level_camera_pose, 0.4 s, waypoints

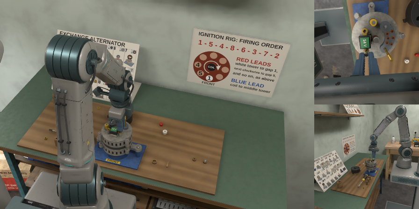R -95 888 860, 0 100 0, 26 0 97, 8. Base. Camera 1087, 3 67 74, 100 -4 0
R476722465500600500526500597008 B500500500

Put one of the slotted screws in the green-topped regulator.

R476725465500600500526500597000
